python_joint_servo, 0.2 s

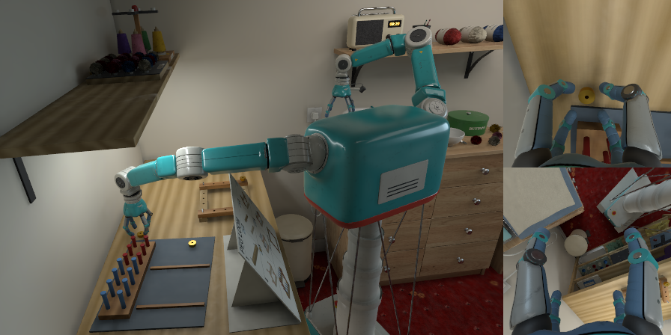R joints 136 57 -122 103 -47 70 140, 429 -198 310, 0 0 -100, 0 100 0, 126, tips 0 -73 123, 72 0 123, 0 72 123, -72 0 123. L joints 54 80 -86 38 -60 68 -101, 385 742 35, 0 0 -100, 43 -90 0, 51, tips 0 32 123, 32 0 123, 0 -32 123, -32 0 123. Torso joints 438. Base. Camera -775 791 792, 82 -37 -44, -43 -90 -5
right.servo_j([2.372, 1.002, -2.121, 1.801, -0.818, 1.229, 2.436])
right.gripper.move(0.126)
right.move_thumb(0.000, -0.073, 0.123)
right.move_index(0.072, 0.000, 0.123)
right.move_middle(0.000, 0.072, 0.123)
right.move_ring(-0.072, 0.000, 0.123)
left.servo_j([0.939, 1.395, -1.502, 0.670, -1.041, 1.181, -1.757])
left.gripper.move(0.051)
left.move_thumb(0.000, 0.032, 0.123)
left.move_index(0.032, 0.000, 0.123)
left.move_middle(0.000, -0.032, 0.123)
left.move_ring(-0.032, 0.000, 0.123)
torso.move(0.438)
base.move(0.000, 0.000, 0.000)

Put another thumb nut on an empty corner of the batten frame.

right.servo_j([2.373, 1.003, -2.121, 1.802, -0.819, 1.229, 2.436])
left.servo_j([0.911, 1.353, -1.493, 0.609, -1.025, 1.171, -1.788])
left.gripper.move(0.042)
left.move_thumb(0.000, 0.028, 0.123)
left.move_index(0.027, 0.000, 0.123)
left.move_middle(0.000, -0.028, 0.123)
left.move_ring(-0.028, 0.000, 0.123)
